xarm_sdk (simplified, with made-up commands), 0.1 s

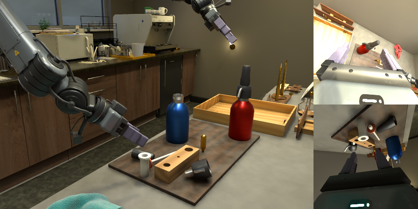R 180 -190 139, 71 28 -64, -36 93 0, 54. L 562 234 386, 45 -63 -63, -54 -75 37, 94. Base. Camera 181 -857 432, 7 95 -29, 100 -8 0
right.set_servo_cartesian([179.9, -190.4, 138.9, 179.7, 50.1, -159.0])
right.set_gripper_position(488)
left.set_servo_cartesian([561.6, 234.1, 386.3, 149.5, -43.1, -14.0])
left.set_gripper_position(850)
base.move(0.0, 0.0, 0.0)

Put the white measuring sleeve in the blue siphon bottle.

right.set_servo_cartesian([183.3, -189.4, 132.9, 179.7, 50.1, -158.9])
